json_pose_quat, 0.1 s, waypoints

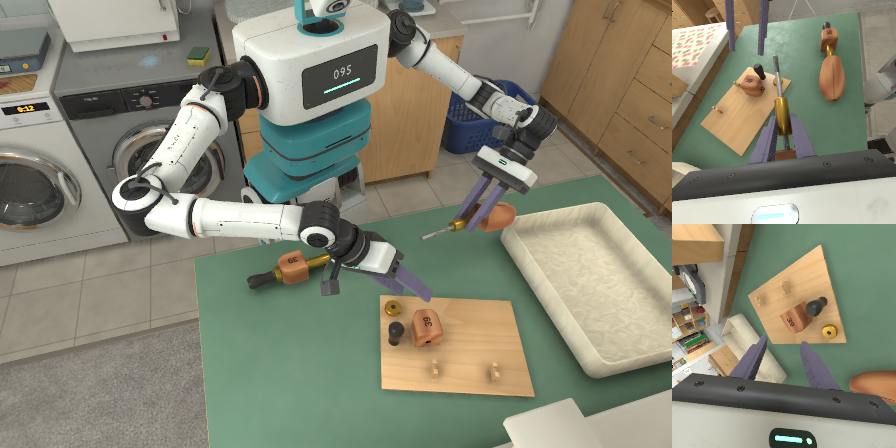R 556 -138 973, 40 54 -74, -81 -16 -56, 61. L 491 91 964, 5 -70 -72, -99 4 -11, 24. Base. Camera 851 -545 1687, -54 41 -74, 60 80 0
{"right": {"position": [0.556, -0.138, 0.973], "rotation": [0.360, -0.761, 0.540, -0.009], "gripper": 0.061}, "left": {"position": [0.491, 0.091, 0.964], "rotation": [0.235, 0.626, -0.682, 0.295], "gripper": 0.024}, "base": [0.000, 0.000, 0.000]}

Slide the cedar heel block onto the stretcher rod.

{"right": {"position": [0.572, -0.125, 0.953], "rotation": [0.187, -0.876, 0.431, -0.104]}, "left": {"position": [0.485, 0.100, 0.960], "rotation": [0.274, 0.643, -0.665, 0.263], "gripper": 0.000}}
